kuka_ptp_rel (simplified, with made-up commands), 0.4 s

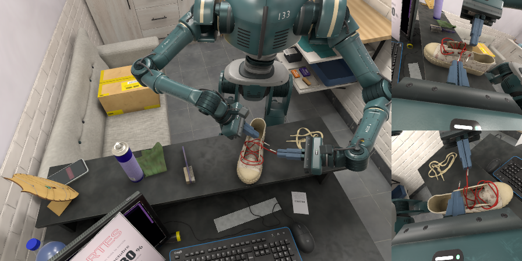R joints 70 38 -77 105 -80 54 -24, 433 7 105, -3 72 -69, 99 -9 -14, 0. L joints 44 40 -48 80 -53 72 -74, 480 99 78, -13 -95 -29, -99 9 14, 1. Torso joints 487. Base. Camera 951 -30 785, -59 -19 -79, -20 98 -9

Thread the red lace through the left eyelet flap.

R: PTP_REL {A1 -0.73, A2 -2.03, A3 -2.08, A4 -1.82, A5 -1.73, A6 -1.04, A7 -0.07}
L: PTP_REL {A1 -0.05, A2 -0.01, A3 0.01, A4 -0.07, A5 0.01, A6 0.03, A7 -0.10}
L: GRIP(0.0)
